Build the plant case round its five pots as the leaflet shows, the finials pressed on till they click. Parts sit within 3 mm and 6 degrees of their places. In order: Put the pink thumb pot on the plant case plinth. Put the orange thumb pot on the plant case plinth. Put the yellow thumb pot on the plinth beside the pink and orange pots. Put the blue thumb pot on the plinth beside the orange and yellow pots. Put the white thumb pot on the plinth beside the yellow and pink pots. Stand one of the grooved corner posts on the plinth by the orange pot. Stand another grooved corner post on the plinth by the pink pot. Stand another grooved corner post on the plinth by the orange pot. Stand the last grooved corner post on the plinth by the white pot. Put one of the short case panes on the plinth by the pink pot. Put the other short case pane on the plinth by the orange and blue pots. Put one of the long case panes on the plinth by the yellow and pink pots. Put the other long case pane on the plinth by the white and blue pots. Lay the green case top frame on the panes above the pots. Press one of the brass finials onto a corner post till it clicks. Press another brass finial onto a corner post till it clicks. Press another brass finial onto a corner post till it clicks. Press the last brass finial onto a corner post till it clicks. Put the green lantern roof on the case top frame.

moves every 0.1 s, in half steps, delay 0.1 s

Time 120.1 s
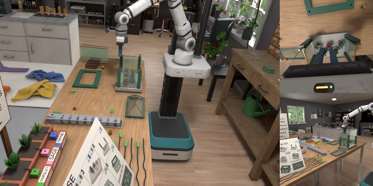C530 R478635598500600499500501600019e551539642

R426500607501502502500
R427498609501502502500
R427500609501502502500
R426502607501504502500
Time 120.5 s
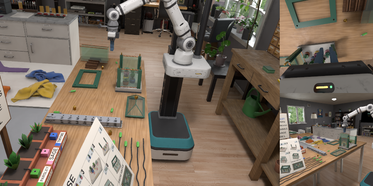C530 R460635623501600499502501600019e543541650

R426500607
R426500607
R427500609501502502500
R426500607501504502500
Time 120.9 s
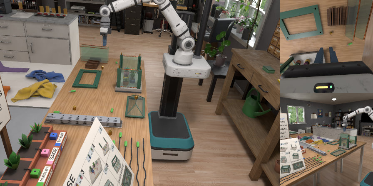C530 R446635643500600499504501600019e533547658

R426500607
R429504602502502499500
R439512589
R455524567501502502500
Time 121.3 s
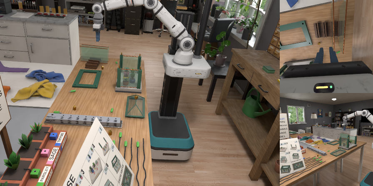C530 R429635668501600499506500600019e521558667

R475536537
R489538516
R497524502
hold
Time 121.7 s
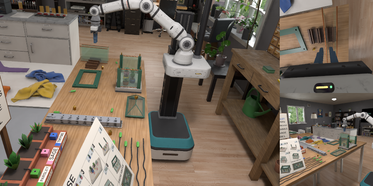C530 R424641675500600500507500600019e515565672

hold
hold
hold
R502514499
R506530498503500500500
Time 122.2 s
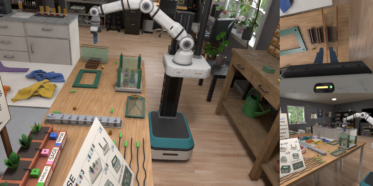C530 R424642675500600500507500600019e515565672

R506548498
R505556496502500499500
R502556499502500499500
R500548500
